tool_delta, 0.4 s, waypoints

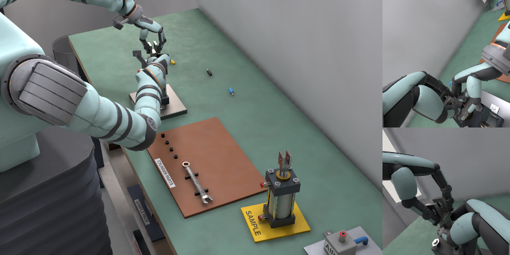R -151 882 1469, -52 31 79, 84 0 55, 0, tips 14 35 102, 14 45 103, 6 38 53. L -139 845 1460, 2 100 -1, -100 2 -10, 16, tips 18 -22 104, 18 -53 106, 3 -50 105. Base. Camera 1066, -2 62 78, 100 3 0

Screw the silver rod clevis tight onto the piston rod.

R500499499500500500500t504526485i506473483m500500500 L501500500499500500485t496463482i498529485m501512494 B500500500
